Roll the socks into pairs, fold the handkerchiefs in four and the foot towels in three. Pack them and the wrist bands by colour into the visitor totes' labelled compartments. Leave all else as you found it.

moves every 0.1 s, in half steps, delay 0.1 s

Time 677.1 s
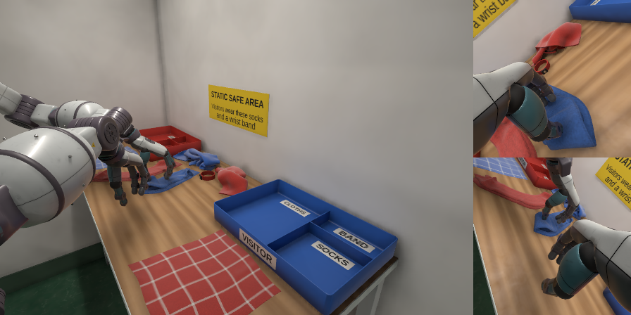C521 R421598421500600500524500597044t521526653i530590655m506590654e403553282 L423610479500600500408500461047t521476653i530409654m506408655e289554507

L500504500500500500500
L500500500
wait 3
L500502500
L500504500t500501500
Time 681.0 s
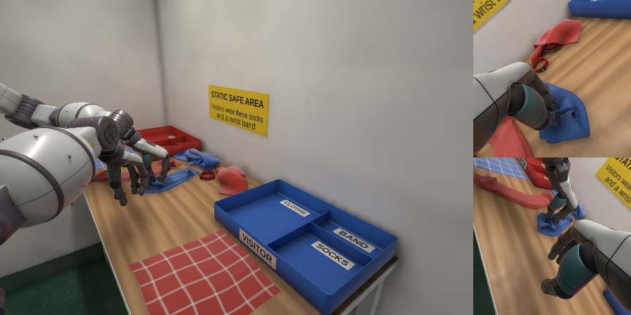C521 R421598421500600500524500597044t521526653i530590655m506590654e403553282 L423612479500600500408500461002t522458655i530435656m506437656e289554507

L500502500t502472491i499514494m501508495
Lt504461484i499519490m501512493
Lt504460484i499520490
hold
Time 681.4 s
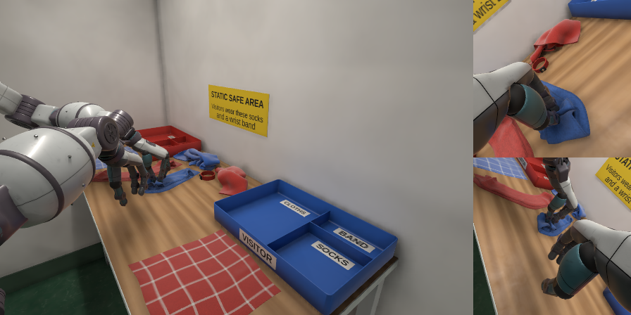C521 R421598421500600500524500597044t521526653i530590655m506590654e403553282 L423612479500600500408500461000t520455654i527435655m504438655e289554507

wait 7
L500504500
hold
L500502500
hold
hold
hold
L500504500
hold
hold
R500498500 L498492500
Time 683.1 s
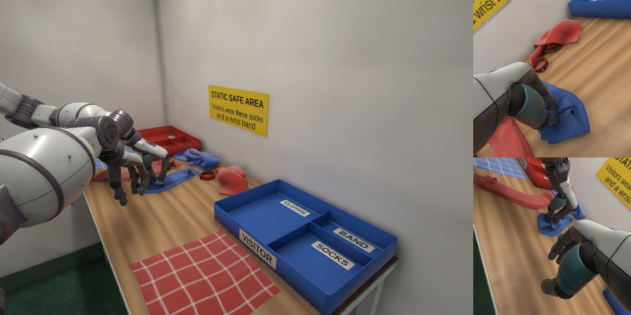C521 R421598421500600500524500597044t521526653i530590655m506590654e404553282 L423612479500600500408500461000t521454654i528434655m504437655e289555507

L494484497500502500500
L492474497500504500500
L488470497500504500500
L486464496500506500500
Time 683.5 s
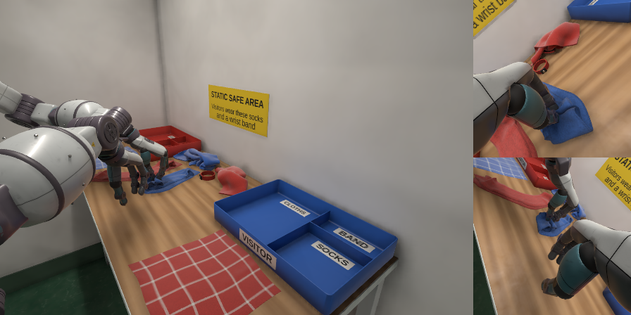C521 R421597421500600500524500597044t521526653i530590655m506590654e404553282 L422607479500600500407500463000t521454654i528434655m504438655e288553509

L481466494500508500500
L479466491498510500500
L477470491498510502500
L477474493500510502500
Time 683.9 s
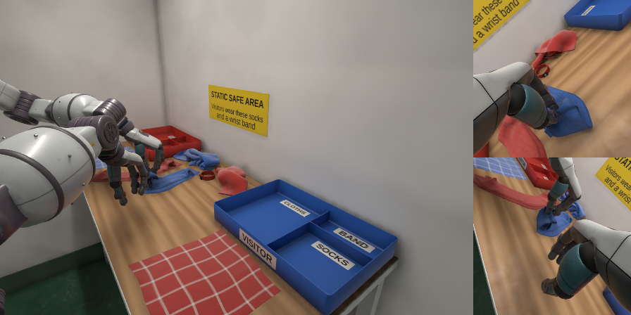C521 R421597421500600500524500597044t521526653i530590655m506590654e404553282 L417600477500600500405500469000t521454654i528434655m504438655e284550512

L479478491500510500500
L481484494500510500500
L487488494
L492494497498504502500
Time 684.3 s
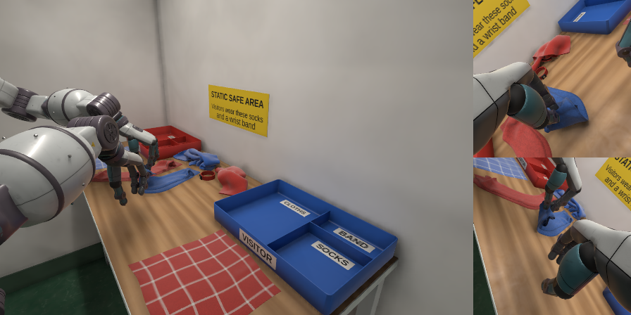C521 R421597421500600500524500597044t521526653i530590655m506590654e404553282 L413597476500600500403500475000t521454654i528434655m504438655e281548514

hold
hold
hold
hold
hold
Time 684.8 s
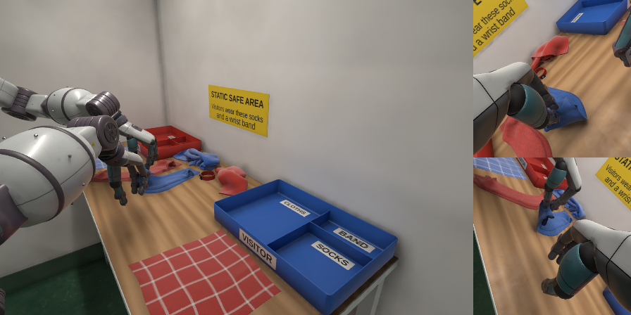C521 R421597421500600500524500597044t521526653i530590655m506590654e404553282 L413596475500600499403499476000t521454654i528434655m504438655e281547514

L492502499500502500500
L482502498500506500500e483490510
L472502495500510500500e474486513
L468500494500514500500e470486514
L465504494500514500500e466486512
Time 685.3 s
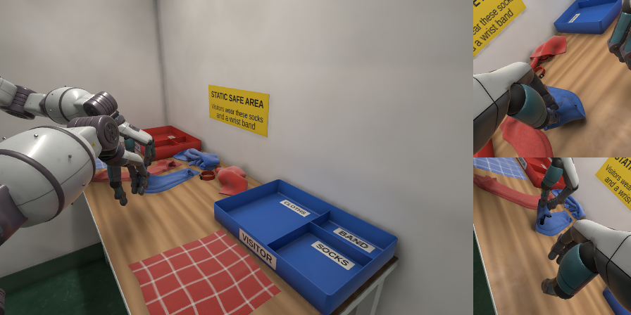C521 R421597421500600500524500597044t521526653i530590655m506590654e404553282 L409597475500600500402500481000t521454654i527434655m504438655e277545517

L463506493500514500500e464486512
L463504493500514500500e464486512
R500502500 L463508493500512500500e465488510
L462512497500510500500
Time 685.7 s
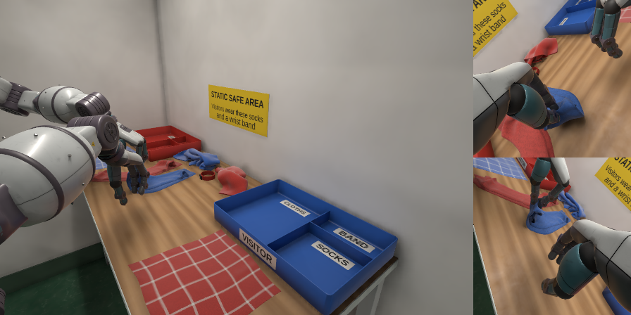C521 R421597421500600500524500597044t521526653i530590655m506590654e403553282 L401598473500600500400500491000t521454654i527434655m504438655e269542519

L464510498500510500500
L462516499498510502500
L462516497498510500500
L466514500500508500500
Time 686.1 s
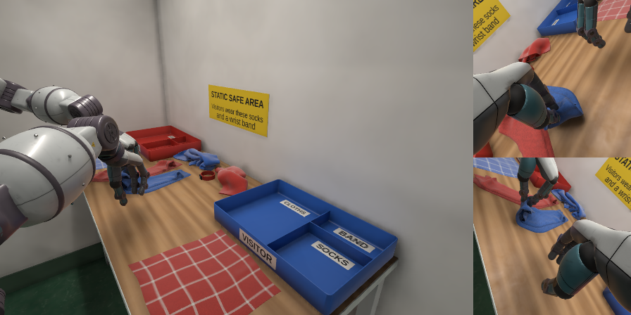C521 R421597421500600500524500597044t521526653i530590655m506590654e403553282 L394600473500600500400500498000t522454654i527434656m504438655e261540520

L470512500500506500500
L478510501500504502500
L484508500498504502500
L492504499
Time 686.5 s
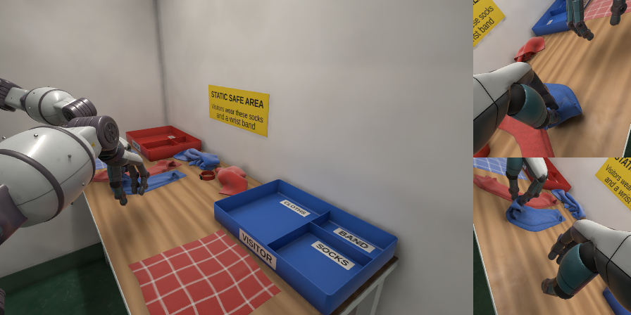C521 R421597421500600500524500597044t521526653i530590655m506590654e403553282 L388603473500600500400500502000t522454654i527434656m504438655e257538521

hold
L500500500500500500500
L500500500
hold
L504500500500500502500
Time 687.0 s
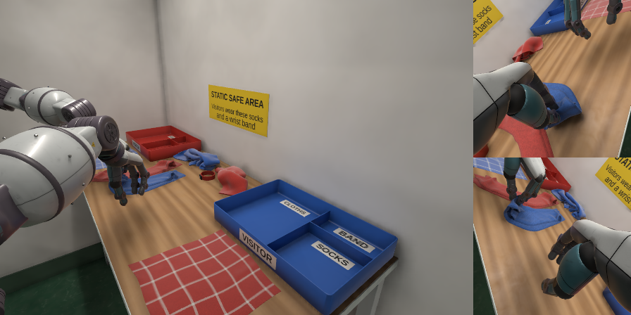C521 R421597421500600500524500597044t521526653i530590655m506590654e404553282 L387603473500600500400500503000t522454654i527434656m504438655e257538521

L508500499501498506500
L512502499501498508500
L516502500501496510500
L518502500501496510500
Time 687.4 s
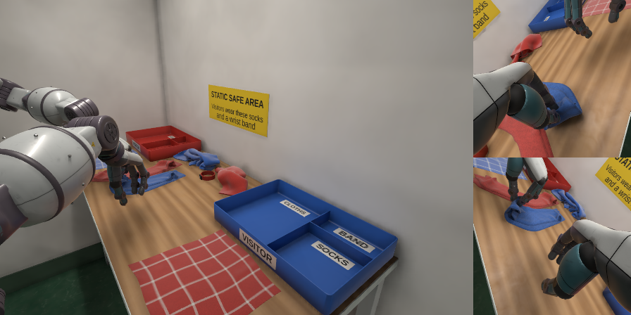C521 R421597421500600500524500597044t521526653i530590655m506590654e404553282 L389604473495600500400495501000t522454654i527434656m504438655e261539521

L518502500501496512500
L518502500499496512500
L518502500501496512500
L516502498501496512500
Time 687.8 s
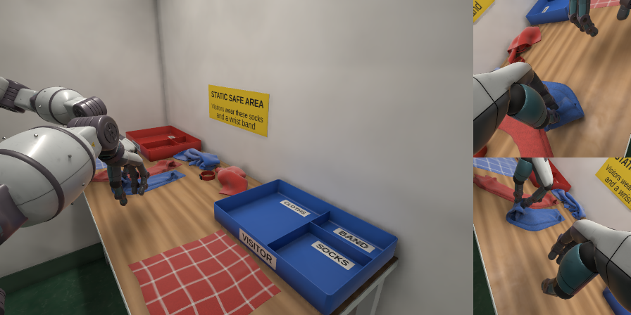C521 R421597421500600500524500597044t521526653i530590655m506590654e404553282 L393604473486599500401486498000t522454654i527434655m504438655e269541520

L516504500501496512500
L516502500499496512500
L516504500499496512500
L514506502501496512500
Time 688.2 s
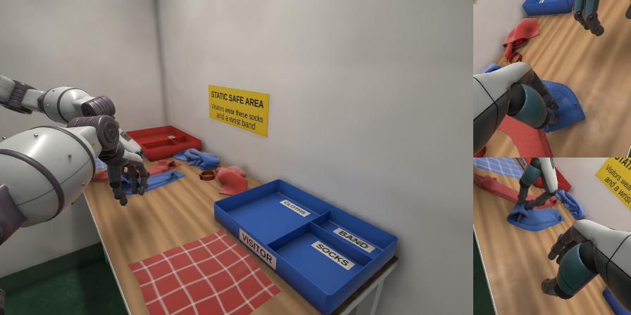C521 R421597421500600500524500597044t521526653i530590655m506590654e404553282 L395605473478597499403478495000t522454654i528434655m504438655e277541519

L514504502501496510500
L514504502499494510500
L514506502499494512500
L514506502501494512500
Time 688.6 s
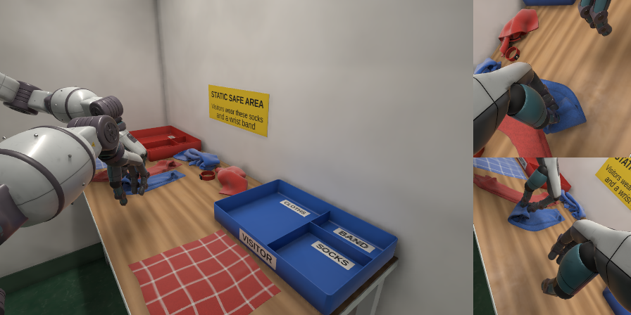C521 R421597421500600500524500597044t521526653i530590655m506590654e404553282 L398606473470595497405470492000t522454654i528434655m504438654e283542518

L514504502501494510500
L514506502499496510500
L512508503499496512500
L512506501499494512500e533496496
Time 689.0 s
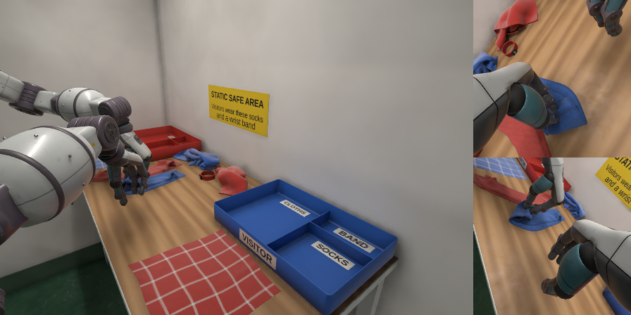C521 R421597421500600500524500597044t521526653i530590655m506590654e404553282 L400607474462593495408462489000t522454654i528434655m504438654e290543516

L512506501499494510500
L512506501499494510500
L510506501499496508500
L508504503501498506500
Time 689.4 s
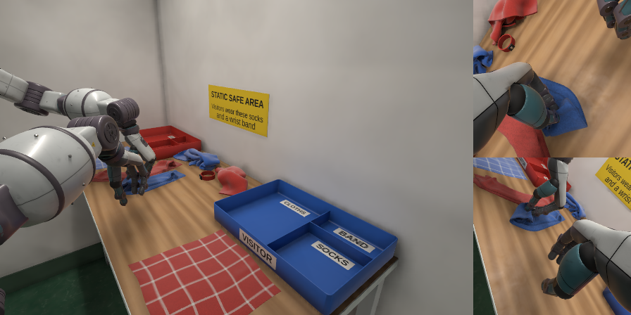C521 R421597421500600500524500597044t521526653i530590655m506590654e404553282 L402608474456590493412456485000t522454654i528434655m504438654e296542515

L506502501502498504500
hold
hold
L500500500500500500500
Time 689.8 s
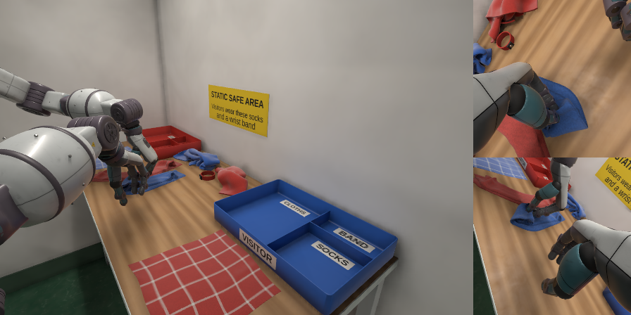C521 R421597421500600500524500597044t521526653i530590655m506590654e404553282 L403608474454589493413454484000t522454654i528434655m504438654e297542514

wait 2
L498502500500500496500
L494506499501500490500
L490508499499500488500
L492506499499500488500
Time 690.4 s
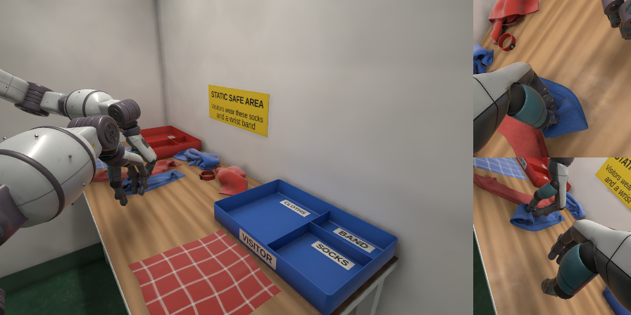C521 R421597421500600500524500597044t521526653i530590655m506590654e404553282 L402609474459591493410459484000t522454654i528434655m504438654e294543515

L494504499501500492500
hold
hold
hold
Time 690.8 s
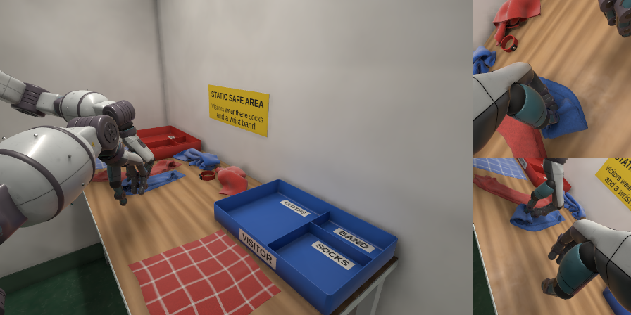C521 R421597421500600500524500597044t521526653i530590655m506590654e404553282 L402610474463592493409462484000t522454654i528434655m504438654e291544515

L500498500t504464485i501523490
Lt502476490i502513494m502502497
L502496500t500497497i501495499m501488500
L502496500500498498500t499511499i500489499m501485500
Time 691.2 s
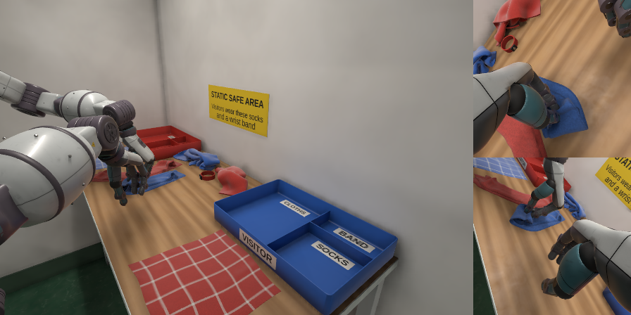C521 R421597421500600500524500597044t521526653i530590655m506590654e404553282 L402610474463592493409462484000t523453653i530432655m505435654e291543515

Lt498514499i499484499m501484500
L500498500t499514501i500486500m501488501
L500496500t500505500i500494500m500494500
Lm500498500
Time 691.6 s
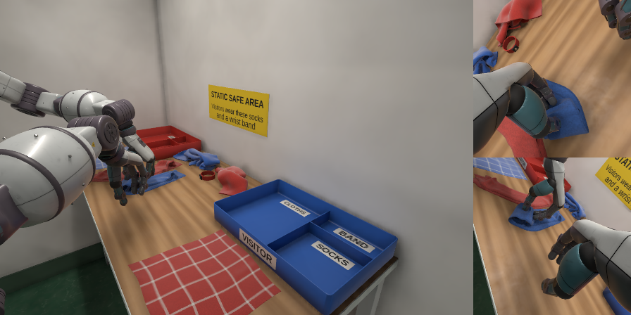C521 R421597421500600500524500597044t521526653i530590655m506590654e404553282 L402609474463593493409463483030t521467653i530417654m506418654e291543515

Lt500499500i500502500
hold
hold
L502486500500500498500t500503500i500497500m500497500
L504472500501502494500t500506500i500493500m500494500
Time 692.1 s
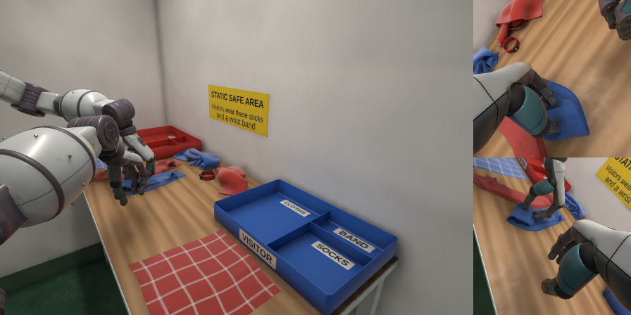C521 R421597421500600500524500597044t521526653i530590655m506590654e404553282 L402609474463593493409463483028t521466653i530418654m506418654e291543515

L504462502503502490500t500509500i500491500m500491500
L500464502504502486500i500493500
L494470501502502482500
L490478499502504480500
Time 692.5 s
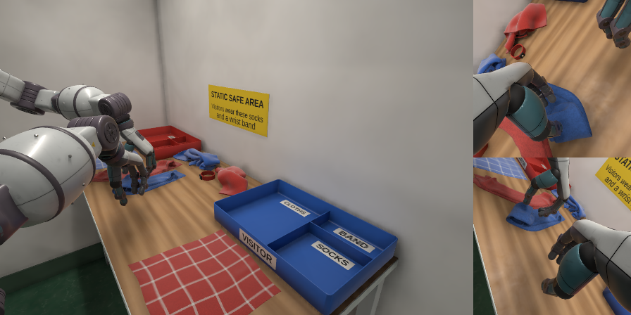C521 R421597421500600500524500597044t521526653i530590655m506590654e404553282 L403601474471596495406471484046t521475653i530409654m506409654e286541518

L484488498502504480500
L482492498501506478500
L482494500501506478500
L482496498503504478500
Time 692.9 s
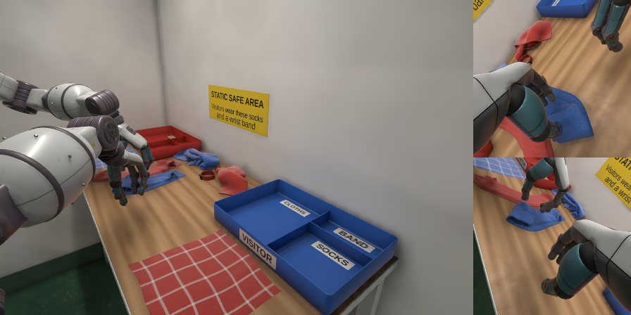C521 R421597421500600500524500597044t521526653i530590655m506590654e404553282 L401599474486599497402486487047t521475653i530408654m506408654e275541519

L482496498503504478500e445496505
L482498498501506478500e443494505
L482496498501506476500e443496503
L480498498503504478500e442500499
